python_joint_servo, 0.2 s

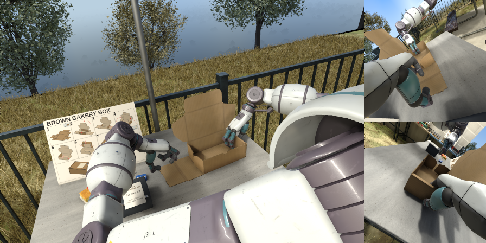R joints 75 37 -61 78 95 -69 -64, 745 -131 21, 0 2 -100, -3 100 2, 8, tips 23 69 148, 30 95 154, 6 99 154. L joints 61 46 -37 84 98 -79 -69, 708 271 73, 0 -14 -99, -5 99 -14, 23, tips 24 -28 133, 25 -89 135, 8 -54 93. Torso joints 490. Base. Camera -52 454 722, 82 -30 -49, -40 -91 -10
right.servo_j([1.309, 0.642, -1.068, 1.359, 1.662, -1.208, -1.125])
right.gripper.move(0.008)
right.move_thumb(0.023, 0.069, 0.148)
right.move_index(0.030, 0.095, 0.154)
right.move_middle(0.006, 0.099, 0.154)
left.servo_j([1.070, 0.801, -0.652, 1.459, 1.716, -1.381, -1.200])
left.gripper.move(0.023)
left.move_thumb(0.024, -0.028, 0.133)
left.move_index(0.025, -0.089, 0.135)
left.move_middle(0.008, -0.054, 0.093)
torso.move(0.490)
base.move(0.000, 0.000, 0.000)

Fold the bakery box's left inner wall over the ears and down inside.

right.servo_j([1.310, 0.641, -1.078, 1.357, 1.647, -1.209, -1.122])
right.gripper.move(0.005)
right.move_thumb(0.023, 0.070, 0.148)
right.move_index(0.030, 0.092, 0.154)
left.servo_j([1.061, 0.794, -0.658, 1.435, 1.704, -1.371, -1.226])
left.move_middle(0.008, -0.054, 0.092)
